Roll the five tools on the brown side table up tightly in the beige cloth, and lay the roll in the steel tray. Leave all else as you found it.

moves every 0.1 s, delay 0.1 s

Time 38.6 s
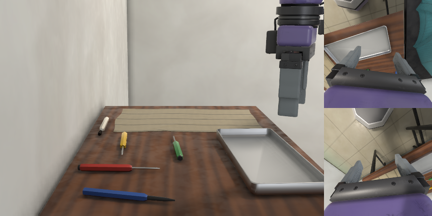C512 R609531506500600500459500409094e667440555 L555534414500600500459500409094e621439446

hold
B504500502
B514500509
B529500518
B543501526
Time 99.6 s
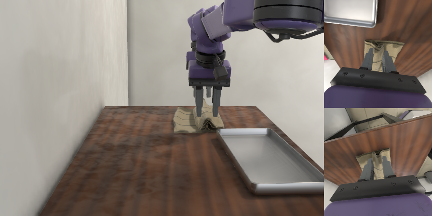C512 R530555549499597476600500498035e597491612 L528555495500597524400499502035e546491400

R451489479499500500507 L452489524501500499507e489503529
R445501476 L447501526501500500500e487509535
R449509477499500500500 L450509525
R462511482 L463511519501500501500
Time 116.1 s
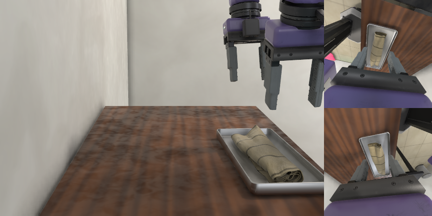C512 R549531472507597476600495507059e572470564 L553532410504597524400505493060e621505358

hold
hold
hold
hold
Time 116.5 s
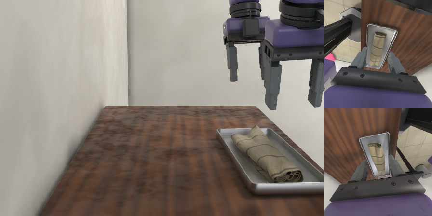C512 R549531472507597476600495507059e572470564 L553532410504597524400505493060e621505358

done
